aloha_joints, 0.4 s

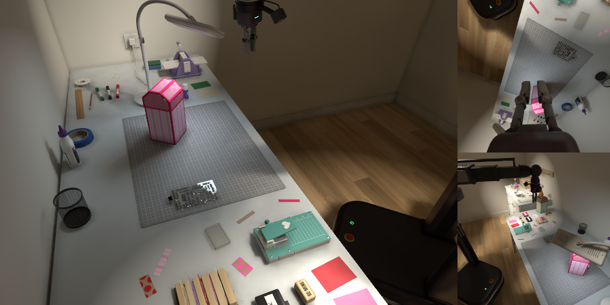R joints -30 118 111 -2 -93 48, 655 346 481, -3 -6 -100, 30 95 -7, 11. Torso joints 925. Camera 370 1099 777, 32 -70 -63, -91 -42 0
[-0.530, 0.118, 0.111, -0.039, -1.631, 0.835, 0.16, 0.925]

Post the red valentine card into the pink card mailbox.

[-0.655, 0.141, 0.133, -0.029, -1.666, 1.058, 0.16, 0.925]
